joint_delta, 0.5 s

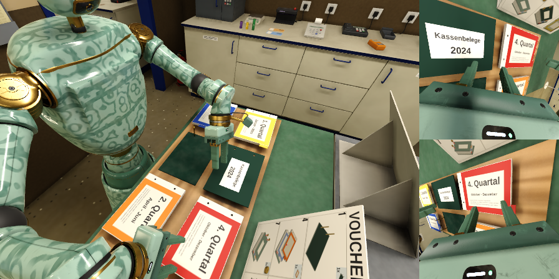R joints 59 48 -29 80 117 -108 48, 588 -332 119, 26 48 -84, 13 -88 -46, 50. L joints 68 7 -49 83 86 -102 83, 576 -48 117, 25 -48 -84, -14 -88 45, 50. Torso joints 300. Base. Camera 702 -407 609, -29 63 -72, 90 43 2

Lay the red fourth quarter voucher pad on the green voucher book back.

R572438484333485470433500 L572320496197431619371500 B500500500
